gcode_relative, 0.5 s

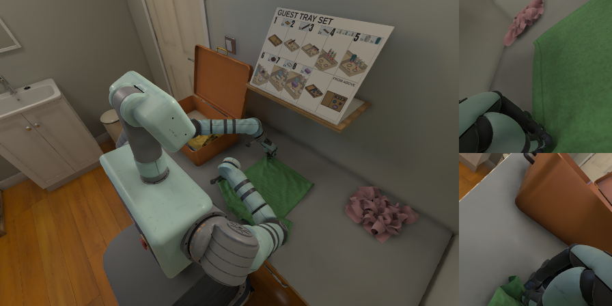R 330 148 13, -1 1 -100, 40 91 0, 0, tips 15 38 102, 18 49 105, 4 43 103. L 586 79 19, 0 1 -100, -47 88 0, 0, tips 12 -44 103, 19 -43 106, 3 -39 105. Base. Camera -21 -378 836, 42 55 -72, 75 -66 -7

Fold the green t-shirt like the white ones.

T1 G91 G1 X0.0 Y0.4 Z0.1
T2 G91 G1 X0.0 Y0.3 Z0.8 A0.0 B0.0 C0.0 S9.1
T2 M100 (thumb) -0.3 12.1 1.8
T2 M100 (index) 1.0 -10.4 1.3
T2 M100 (middle) -0.3 -7.8 1.5
